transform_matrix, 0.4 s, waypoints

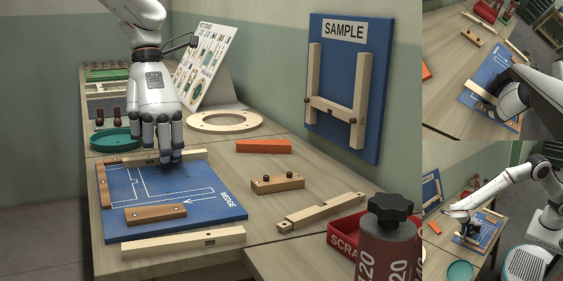R 515 388 35, -1 25 -97, 3 -97 -25, 33, tips 21 39 176, 34 94 178, 9 94 178, -14 58 93, -31 56 83. Base. Camera 394 -496 362, 23 91 -33, 97 -26 -2
matrix: 1.000 0.029 -0.009 0.515 0.031 -0.967 0.253 0.388 -0.001 -0.253 -0.967 0.035; gripper: 0.033; thumb: 0.021 0.039 0.176; index: 0.034 0.094 0.178; middle: 0.009 0.094 0.178; ring: -0.014 0.058 0.093; little: -0.031 0.056 0.083
base: 0.000 0.000 0.000

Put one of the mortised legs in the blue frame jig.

matrix: 0.999 0.037 -0.012 0.514 0.039 -0.967 0.253 0.402 -0.002 -0.253 -0.967 0.035; middle: 0.009 0.093 0.178; ring: -0.014 0.057 0.094; little: -0.030 0.055 0.085
